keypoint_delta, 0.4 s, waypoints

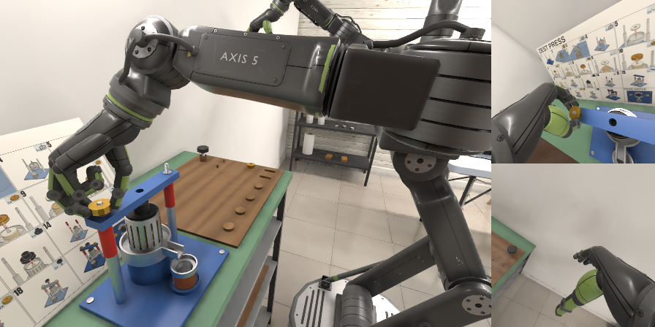R 51 1 1093, 0 100 0, -93 0 37, 96, tips 15 -12 123, 21 106 124, 4 106 125, -13 107 122, -28 104 102. L -196 209 312, 3 100 -1, 95 -2 30, 20, tips 16 -32 123, 24 -67 125, 6 -67 125, -10 -40 58, -21 -40 53. Base. Camera 416, 2 41 91, 100 -4 0

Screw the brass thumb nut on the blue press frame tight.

R500500501500501499500501499 L499500499486500480515499522t503471487i498517495m499515494r500499498l500499498
